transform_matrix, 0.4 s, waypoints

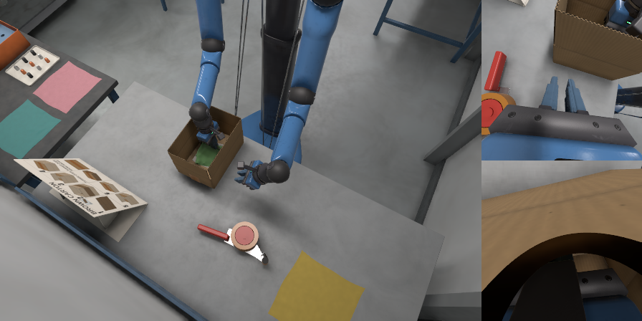R 428 -44 56, 3 18 -98, -100 1 -3, 3. L 544 160 168, 8 -63 -77, -99 -12 0, 19. Base. Camera 901 423 1239, -35 -25 -90, -49 87 -5
right matrix: -0.004 -0.999 0.033 0.428 -0.984 0.010 0.178 -0.044 -0.178 -0.031 -0.983 0.056; gripper: 0.003
left matrix: 0.098 -0.992 0.075 0.544 -0.765 -0.124 -0.632 0.160 0.637 0.004 -0.771 0.168; gripper: 0.019
base: 0.000 0.000 0.000

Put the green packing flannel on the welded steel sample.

right matrix: -0.006 -1.000 0.023 0.421 -0.985 0.010 0.173 -0.044 -0.173 -0.022 -0.985 0.054; gripper: 0.030
